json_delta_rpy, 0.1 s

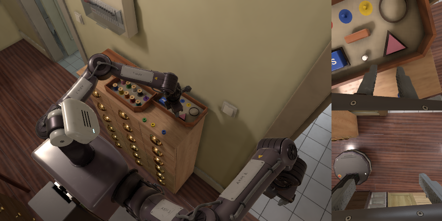R 348 -530 279, 0 0 -100, 0 -100 0, 110. L 551 -20 77, 9 -5 -99, -49 -87 0, 33. Base. Camera -11 -400 1087, 44 35 -83, 59 -80 -2

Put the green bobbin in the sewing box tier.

{"right": {"position": {"x": 0.1, "y": 0.3, "z": 0.1}}, "left": {"position": {"x": -14.1, "y": 17.6, "z": -1.3}, "rotation": {"roll": -1.3, "pitch": -2.8, "yaw": 2.4}}}
